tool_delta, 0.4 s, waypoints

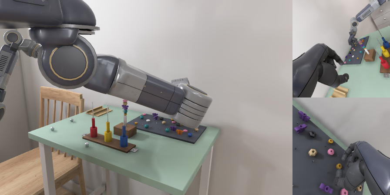R 170 375 926, 1 100 2, 40 -2 92, 13, tips 17 27 107, 18 67 108, 6 43 74, -10 41 66, -21 39 60. L -340 149 901, 44 90 4, -90 44 -8, 14, tips 15 -27 125, 15 -68 126, 6 -44 74, -10 -40 66, -22 -39 60. Base. Camera 391, 1 26 97, 100 -2 0

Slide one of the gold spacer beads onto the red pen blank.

R500501514500500500501t500500500i500500500m500500500r500499500l500500500 L500500500500500500499t500500500i500500500m500500500r500500500l500500500 B500500500
